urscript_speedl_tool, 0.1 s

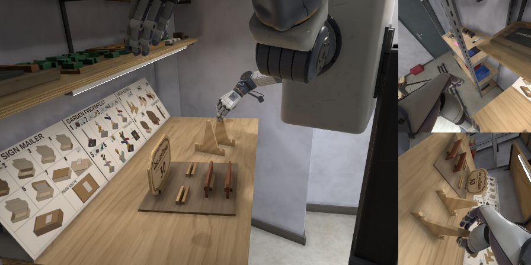R 86 461 1382, -51 80 31, -51 1 -86, 23, tips 15 27 125, 24 66 126, 6 66 125, -10 40 63, -21 39 59. L -96 33 581, -21 96 21, 37 -12 92, 96, tips 15 12 123, 21 -106 124, 4 -106 125, -13 -107 122, -28 -104 102. Base. Camera 1488, -2 36 93, 100 5 0

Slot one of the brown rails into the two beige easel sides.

speedl(in_tool([-0.003, 0.000, -0.003, 0.00, 0.00, 0.00]), a=5) # right
rq_move(186) # right
set_thumb([0.000, -0.031, 0.000]) # right
set_index([0.003, 0.025, 0.002]) # right
set_middle([0.000, 0.035, 0.003]) # right
set_ring([0.000, 0.000, 0.000]) # right
set_little([0.000, 0.000, 0.000]) # right
speedl(in_tool([0.000, 0.000, 0.000, 0.00, 0.00, 0.00]), a=5) # left
rq_move(0) # left
set_thumb([0.000, 0.000, 0.000]) # left
set_index([0.000, 0.000, 0.000]) # left
set_middle([0.000, 0.000, 0.000]) # left
set_ring([0.000, 0.000, 0.000]) # left
set_little([0.000, 0.000, 0.000]) # left
set_base([0.000, 0.000, 0.00])
